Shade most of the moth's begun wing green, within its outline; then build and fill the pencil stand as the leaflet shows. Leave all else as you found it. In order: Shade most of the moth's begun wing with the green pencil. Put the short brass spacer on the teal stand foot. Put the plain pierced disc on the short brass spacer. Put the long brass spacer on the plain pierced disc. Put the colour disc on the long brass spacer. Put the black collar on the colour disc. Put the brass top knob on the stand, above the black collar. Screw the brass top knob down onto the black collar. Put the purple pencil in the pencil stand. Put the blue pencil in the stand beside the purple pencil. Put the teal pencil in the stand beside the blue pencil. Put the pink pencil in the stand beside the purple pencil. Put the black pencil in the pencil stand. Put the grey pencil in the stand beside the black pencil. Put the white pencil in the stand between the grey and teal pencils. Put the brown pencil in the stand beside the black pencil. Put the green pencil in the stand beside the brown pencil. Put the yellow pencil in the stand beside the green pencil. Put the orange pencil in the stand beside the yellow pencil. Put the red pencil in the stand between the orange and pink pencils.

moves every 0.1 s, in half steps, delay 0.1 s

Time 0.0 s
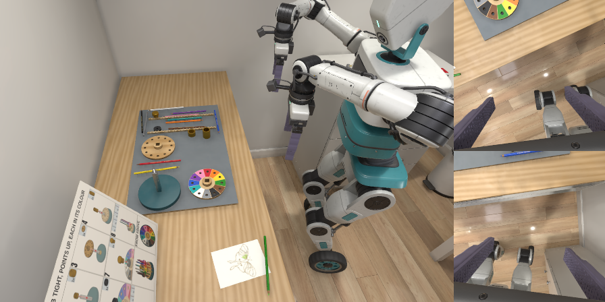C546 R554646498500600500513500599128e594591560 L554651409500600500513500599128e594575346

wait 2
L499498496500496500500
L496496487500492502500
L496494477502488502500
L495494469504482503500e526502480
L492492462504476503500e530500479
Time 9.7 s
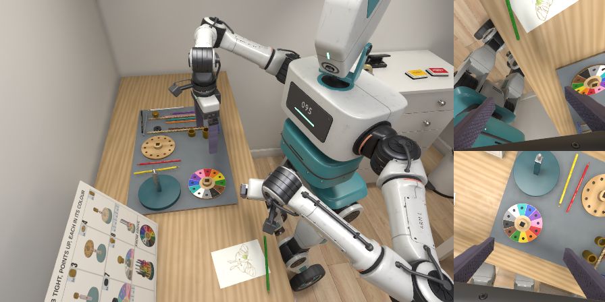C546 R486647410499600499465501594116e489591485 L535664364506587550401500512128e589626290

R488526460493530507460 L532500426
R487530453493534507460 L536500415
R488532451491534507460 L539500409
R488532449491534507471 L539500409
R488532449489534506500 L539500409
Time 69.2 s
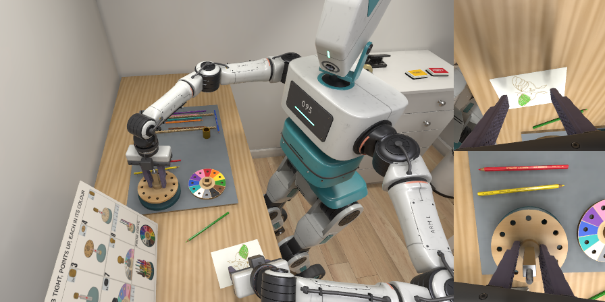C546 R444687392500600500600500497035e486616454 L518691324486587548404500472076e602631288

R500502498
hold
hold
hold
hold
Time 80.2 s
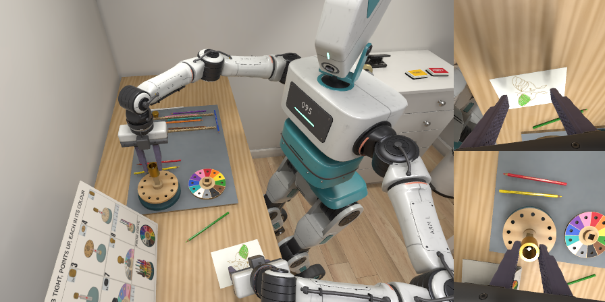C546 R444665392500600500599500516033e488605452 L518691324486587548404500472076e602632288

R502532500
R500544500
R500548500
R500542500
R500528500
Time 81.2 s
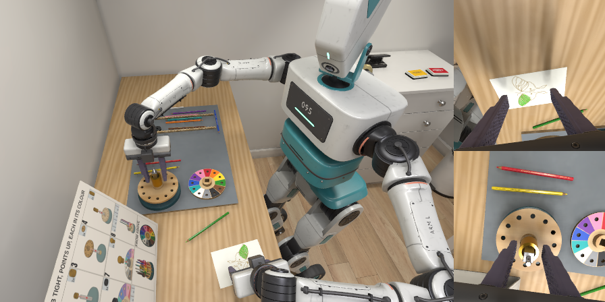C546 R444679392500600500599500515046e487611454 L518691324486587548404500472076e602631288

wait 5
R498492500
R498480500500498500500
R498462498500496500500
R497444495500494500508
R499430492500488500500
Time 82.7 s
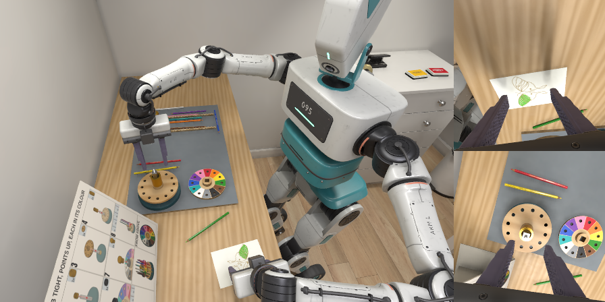C546 R448658391500600500595500532054e489601453 L518691324486587548404500472076e602632288

R575542523500484500500
R573558522500488498500
R571570524500492498500
R569572524500492498500
R567572523500492498500
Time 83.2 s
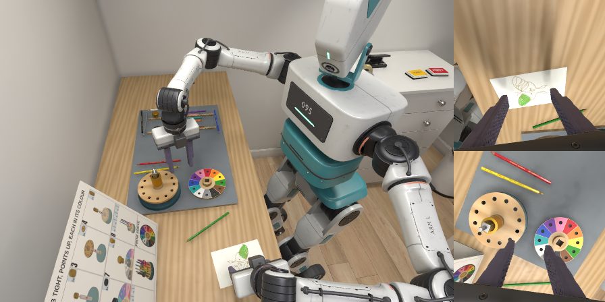C546 R468670396499600500589501545054e485603470 L518691324486586548404500472076e602631288

R563572523500492498500
R556562519500494498500
R548550516500494498500
R535536512
R519522505
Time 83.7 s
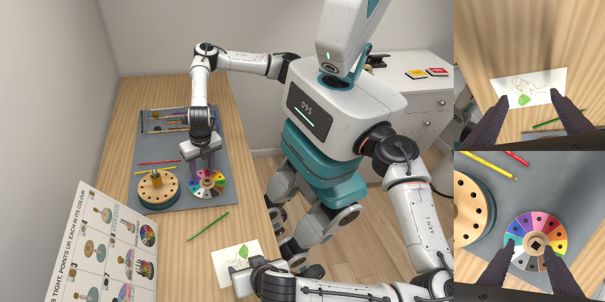C546 R484687402500600500586500551054e484610477 L518691324486587548404500472076e602631288

R510510502
hold
hold
hold
R498500502500498500500
hold
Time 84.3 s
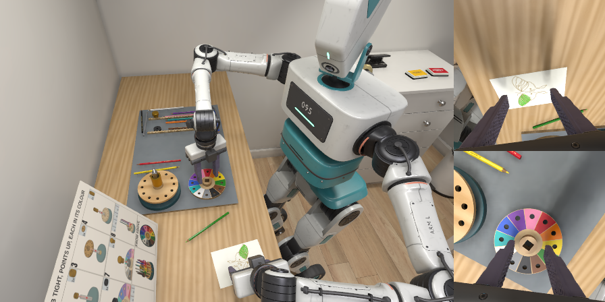C546 R487690403500600500586500551054e483612477 L518691324486587548404500472076e602631288

R500504500
R498512500
R498520500
R498526500
R498524500
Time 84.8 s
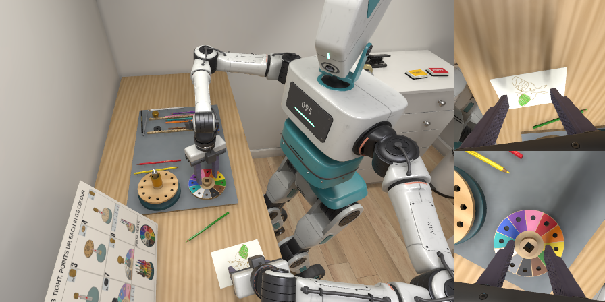C546 R486693403500600500585500552054e483613477 L518691324486587548404500472076e602631288

R498516500
R498508500
hold
hold
R500500500500500500460
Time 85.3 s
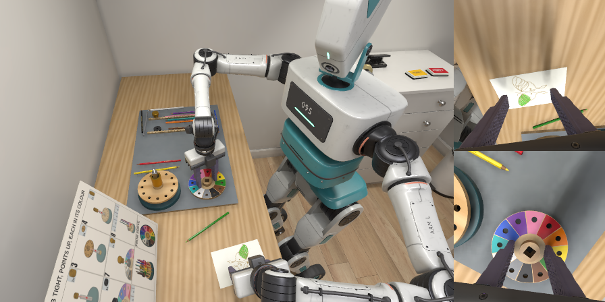C546 R486696403500600500585500552054e483615477 L518691324486587548404500472076e602631288

R500500500500500500460
R500500500500500500460
hold
hold
R500500500500500500465
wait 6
R500494500
R500486500500502500500
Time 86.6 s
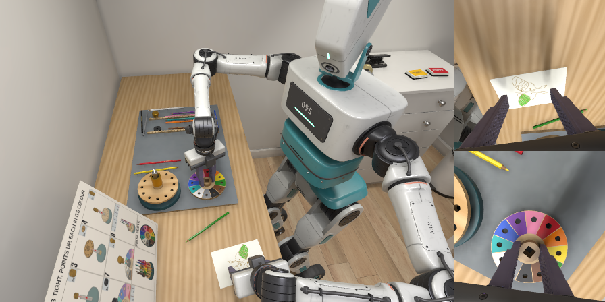C546 R486696403500600500585500552034e483615477 L518691324486587548404500472076e602631288

R498476500500508500500
R496470497500514500500
R494468497500522500500
R494468497500528500500
R492470497500534500500
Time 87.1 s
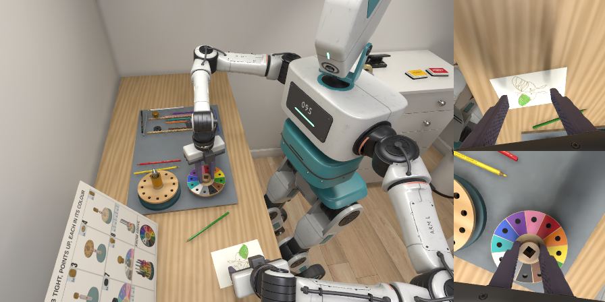C546 R485690403500600500590500543034e483612477 L518691324486587548404500472076e602631288

R490474496500536500500e502480498
R490476496500536500500
R490474496500536500500
R492474497500536500500
R490474496500536500500
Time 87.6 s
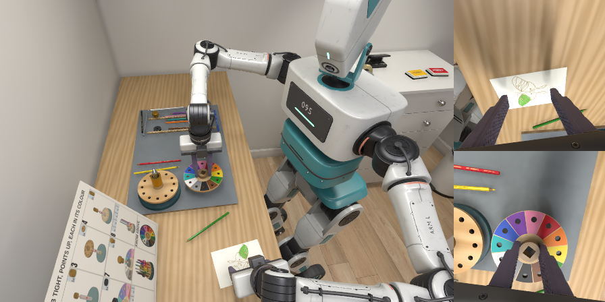C546 R483683402500600500599500510034e484608477 L518691324486587548404500472076e602631288

R490476496500536500500
R492478497500538500500
R492480497500538500500
R490482496500536500500
R490484496500536500500
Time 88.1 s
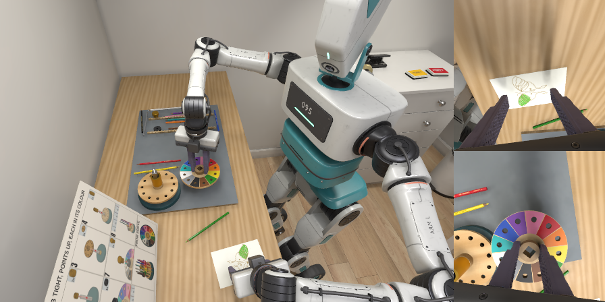C546 R480677401500600500597500475034e484604476 L518691324486587548404500472076e602631288

R490484496500536500500
R490484498500536500500
R490484498500536500500
R492484497500538502500
R493484495500538502500
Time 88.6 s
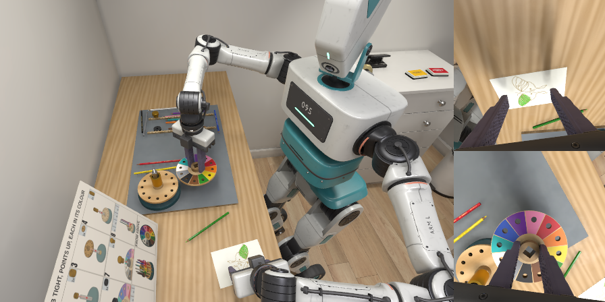C546 R478672400501600500582499443034e485602475 L518691324486587548404500472076e602631288

R490484496500536500500e505482497
R490484496500536500500
R490486496500536500500
R490486496500536500500
R490486496500536500500
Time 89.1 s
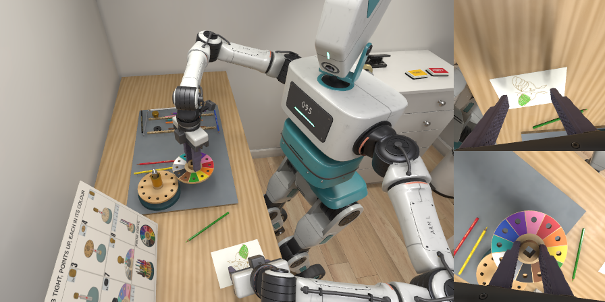C546 R476668399500600500560500420034e486598474 L518691324486587548404500472076e602631288

R492488497500536500500
R492488499500538500500
R492488499500538500500
R490488496500536500500
R490488496500536500500
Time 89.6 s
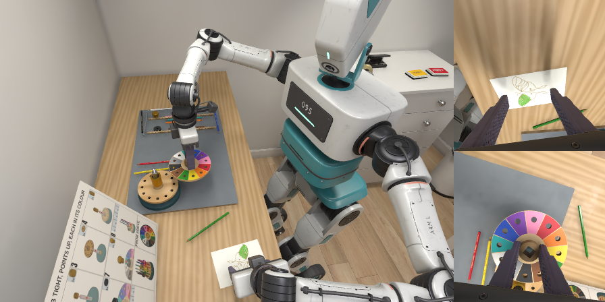C546 R473665398500600500525500403034e487596472 L518691324486587548404500472076e602631288

R490488496500536500500
R490488496500536500500
R492488497500536500500
R492490497500536500500
R490494496500536500500
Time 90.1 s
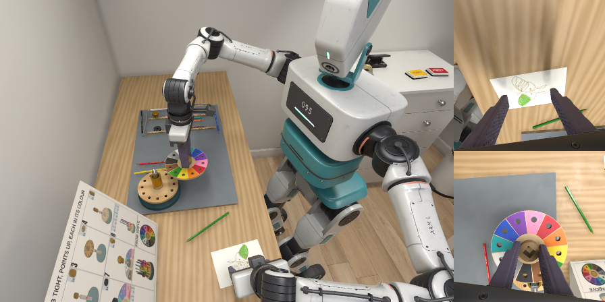C546 R471661397500600500490500400034e487594471 L518691324486587548404500472076e602631288

R490496496500538500500
R490496496500538500500
R492496497500536500500
R492496499500536500500
R490498498500536500500
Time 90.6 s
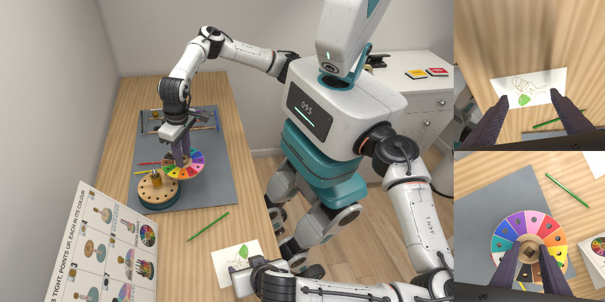C546 R468660396500600500459500409034e488593469 L518691324486587548404500472076e602631288

R490498496500536500500
R492498497500536500500
R492496497500532502500e505490495
R492498497500528500500e507488497
R496498497500520500500e503494496
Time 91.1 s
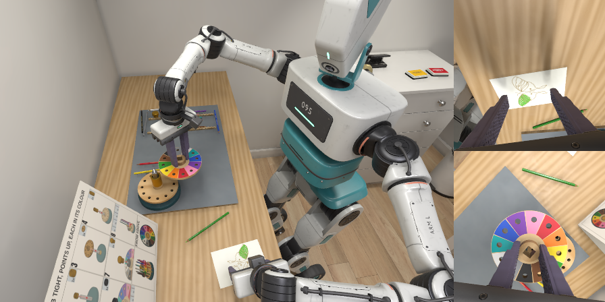C546 R466660396500600500429500430034e489592467 L518691324486587548404500472076e602632288

R498498500500510500500
R500500500500504500500
hold
hold
R490500498
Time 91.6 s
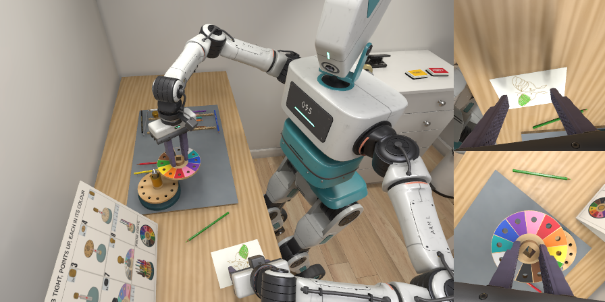C546 R465659395500600500422500438034e489591467 L518691324486587548404500472076e602631288

R478500498
R460500495
R445500491
R435502489
R433504489
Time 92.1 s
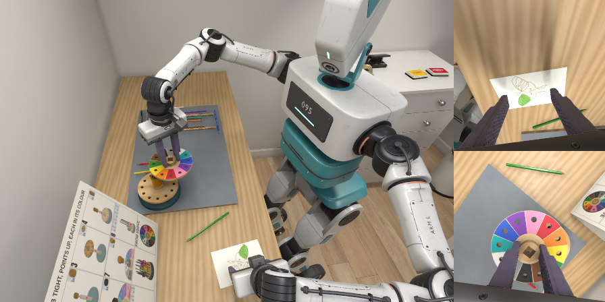C546 R457660394501600500422500438034e489593462 L518691324486587548404500472076e602631288

R445512491
R461520493
R476526496
R490530498
R498526500
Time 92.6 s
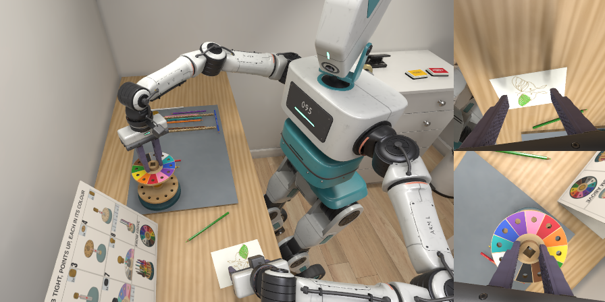C546 R444664392501600500422500438034e489600452 L518691324486587548404500472076e602631288

R500518500
R502510500
R500508500
hold
hold
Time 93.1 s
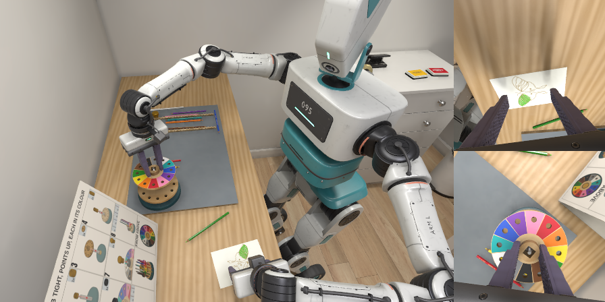C546 R444668392500600500422500438034e489602453 L518691324486587548404500472076e602631288

hold
R500504500
R500508500
R500514500
R500514500500498500500
R500512502
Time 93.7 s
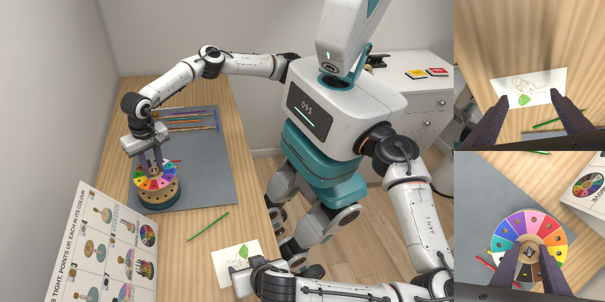C546 R444670392500600500422500438034e488603453 L518691324486587548404500472076e602631288

R500508502500500500514
hold
hold
hold
hold
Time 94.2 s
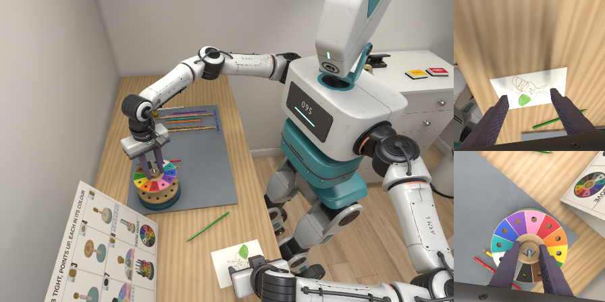C546 R444672392500600500422500437040e488603453 L518691324486587548404500472076e602631288

hold
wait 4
R500492500
R500484502
R497472516500502500500
R492464533500506500504
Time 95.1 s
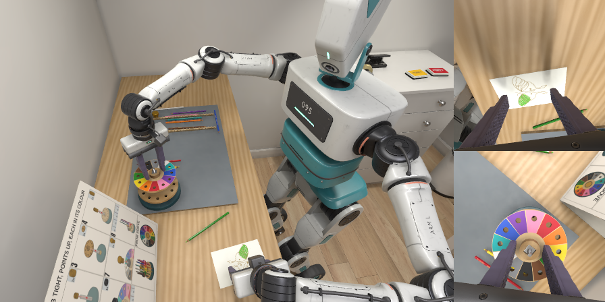C546 R444671392500600500422500437048e488603453 L518691324486587548404500472076e602631288

R487462555500508500500
R484464572500510500500
R482468586500514500500
R480476594500514500500
R480488596500514498500
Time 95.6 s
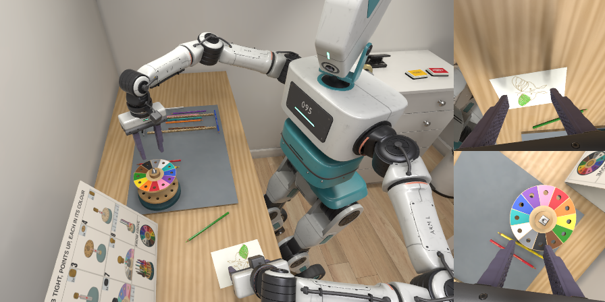C546 R440661408499600500417499444052e487597468 L518691324486587548404500472076e602631288

R480498596500514498500
R480512596502514498500
R480522596502514500500
R478530594500514500500e510508564
R481534592500514500500
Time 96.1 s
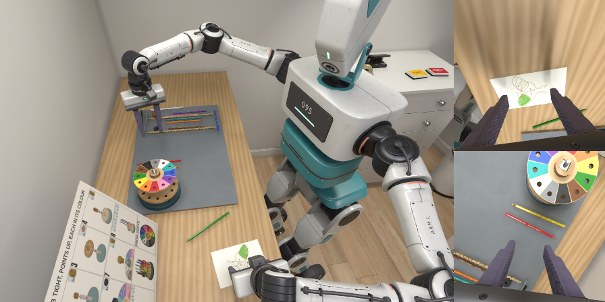C546 R435662435500600500410500456052e487597489 L518691324486586548404500472076e602631288

R481540588500514500500
R482550584500512500500
R483558580502512498500
R483564576502512500500
R484566574500510500500
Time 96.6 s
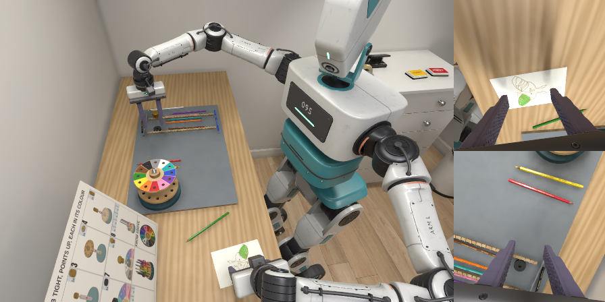C546 R430674459500600500405500467052e490603503 L518691324486587548404500472076e602631288

R486566575500510500500
R485558564500510500500
R487548553502508500500
R492534537502506502500
R496520522
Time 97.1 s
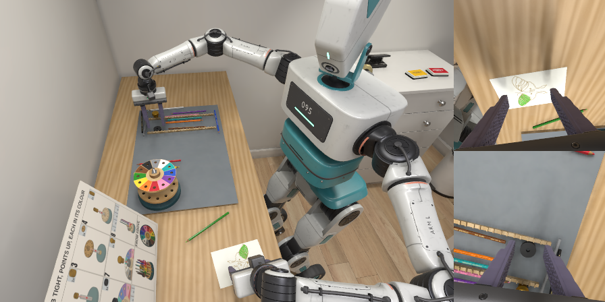C546 R426691477501600500403501476052e492611510 L518691324486587548404500472076e602631288

R498508512500502500500
hold
hold
hold
R500504498
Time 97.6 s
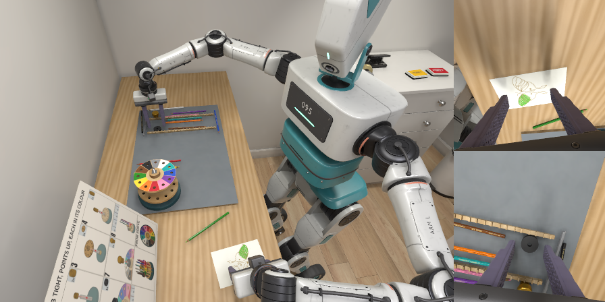C546 R425694480500600500402500478052e492612511 L518691324486587548404500472076e602631288

R501510496
R501518496
R501522496
R500518498
R500512498
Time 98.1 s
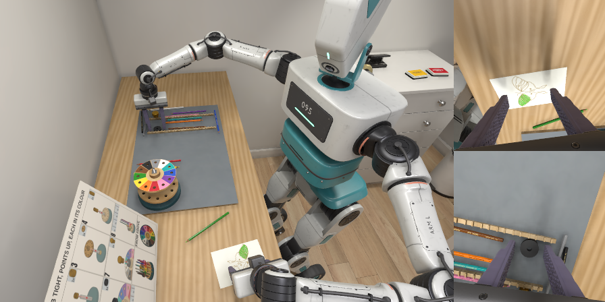C546 R425698479500600500402500478052e491613510 L518691324486587548404500472076e602631288

hold
hold
R500500500500500502460
R500500500500500500460
R500500500500500500460
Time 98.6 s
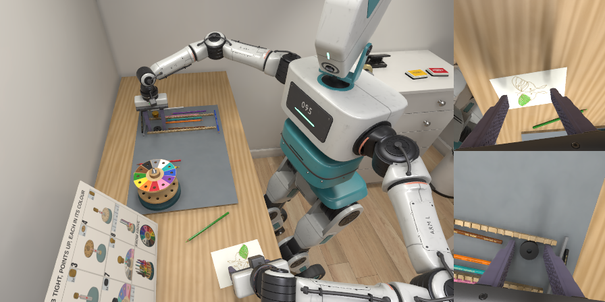C546 R425699479500600500402500478052e492614511 L518691324486587548404500472076e602631288

R500500500500500500460
R500500500500500500490
R500500500500500500490
R500500500500500500490
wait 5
R500494498
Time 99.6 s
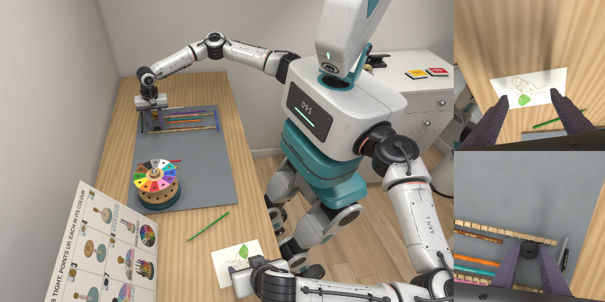C546 R425699479500600500402500478032e491614510 L518691324486587548404500472076e602631288

R501486496
R503474482500498500500
R506466466
R512458437498498500500
R517454422500496500500e489472470
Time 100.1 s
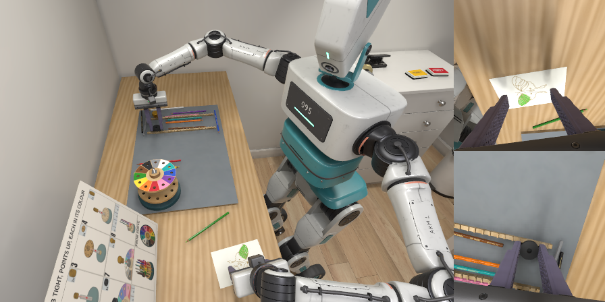C546 R426692474500600500403500477032e491612510 L517691324486587548404500472076e602631288

R517458412e488470462
R519460408500496498500
R520460404
R518460404498496500500
R518460404498496500500
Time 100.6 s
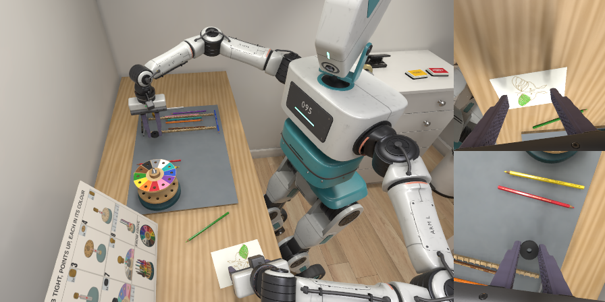C546 R431681449500600501403500474032e488605499 L518691324486587548404500472076e602631288

R520460404498496500500
R520462404500496500500
R518460406500496500500
R518460406
R520460406500496500500
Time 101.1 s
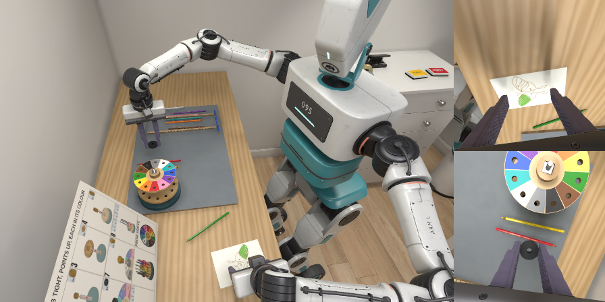C546 R436670423500600500404500470032e486600482 L518691324486587548404500472076e602631288

R518464416
R514470429
R508480451498498502500
R505490470
R502494486
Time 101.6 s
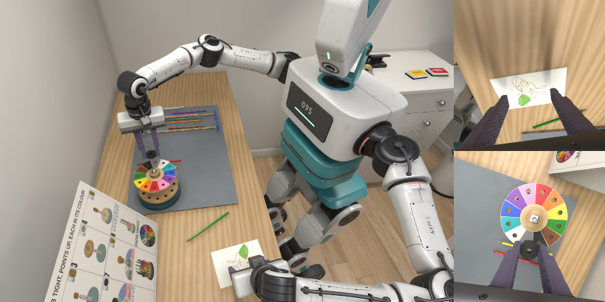C546 R440662404500600500405500468032e487598463 L518691324486587548404500472076e602631288

hold
hold
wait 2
R501502494
R504502487
R509502473
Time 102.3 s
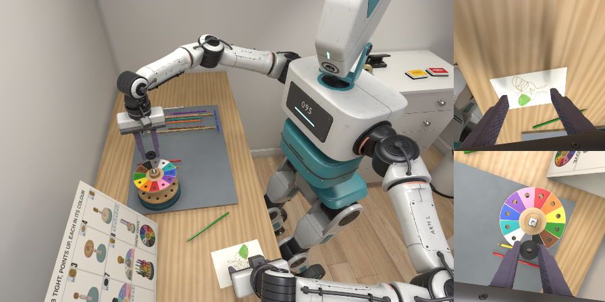C546 R441662402500600499405499468032e487598462 L518691324486587548404500472076e602631288

R512502462502500498500
R513506460
R512508465
R508508477
R502508488
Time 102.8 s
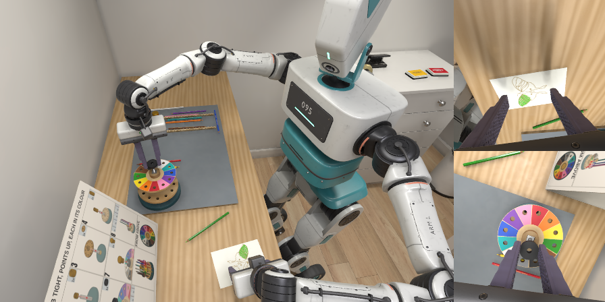C546 R443663393501600501405501468032e489599452 L518691324486587548404500472076e602631288

R501510496
R500512500
R500510500
R500508500
hold
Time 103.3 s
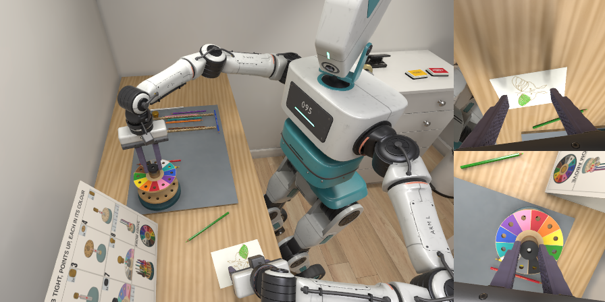C546 R444665392500600500405501468032e489601451 L518691324486587548404500472076e602631288

hold
hold
R500504500
R500510500
R500512500
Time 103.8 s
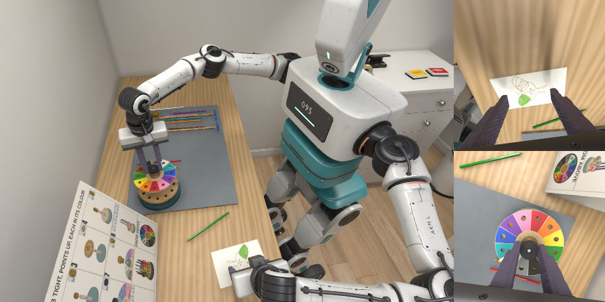C546 R444667392500600500405501468032e489601451 L518691324486587548404500472076e602631288

R500512502500500500514
R500508502
hold
hold
hold
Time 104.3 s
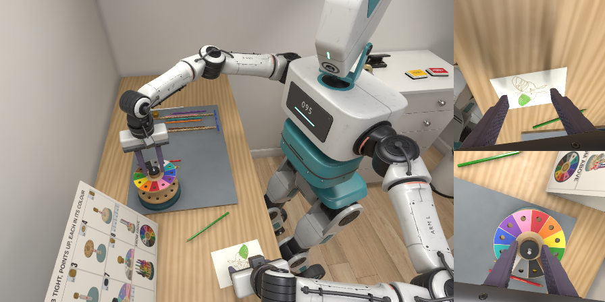C546 R444669392500600500405501468046e489602452 L518691324486587548404500472076e602631288

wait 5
R500494500500498500500
R499486504
R495480517500492500500
R492480533500486500504
R489484553500478500500
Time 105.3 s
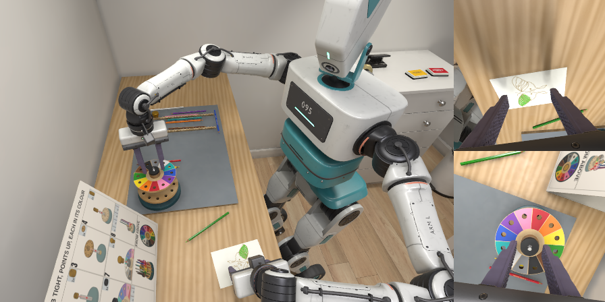C546 R443666394500600501406500465046e489601453 L518691324486587548404500472076e602631288

R485490566500470500500
R483496576500466500500e492488572
R483502580500464500500e494492572
R483502580500464498500e497498566
R483504580500464498500
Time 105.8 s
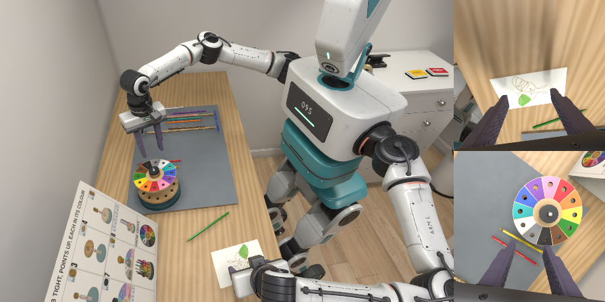C546 R440664410500600500417500444050e486598471 L518691324486587548404500472076e602632288

R482506582500464500500
R482508582500464500500
R482510582502464500500
R483514580502464500500
R481518580500464500500
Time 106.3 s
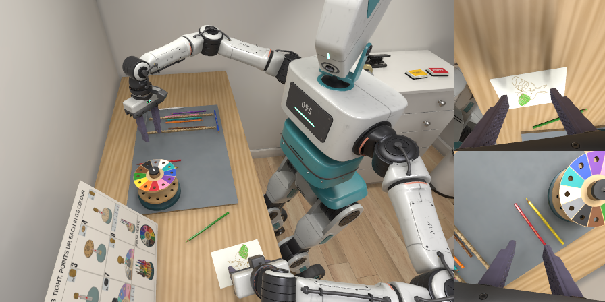C546 R435666434500600500445500417050e487599489 L518691324486587548404500472076e602632288

R482518582500464498500
R482518582502464500500
R483520580502464500500
R483522580500464500500
R480524582500464500500
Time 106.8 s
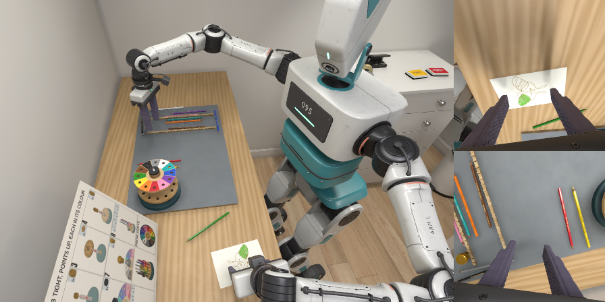C546 R430671457500600500476500403050e489604502 L518691324486587548404500472076e602632288

R480526582500464500500
R483530580500464500500
R482534582502464500500
R482536582502464500500
R483534580500464500500e509510518
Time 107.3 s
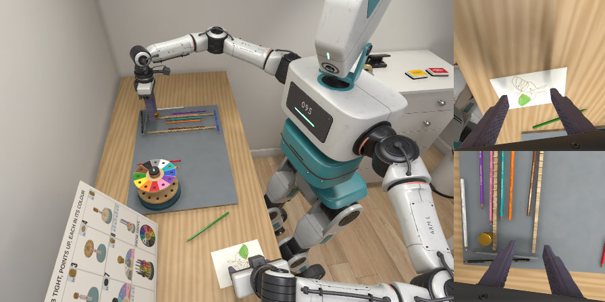C546 R425679479500600500511500401050e492609511 L518691324486587548404500472076e602632288

R483534578500464500500
R484530572500468500500
R486526561502474502500
R489518541502482502500
R494510523500488500500
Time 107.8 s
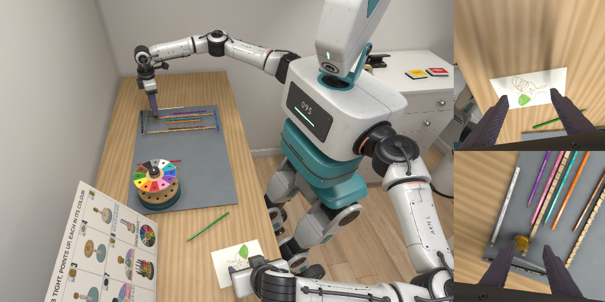C546 R420687499500600500540500408050e494613514 L518691324486587548404500472076e602631288

R498504510
hold
hold
R498504500502506500500
R498512500502512500500
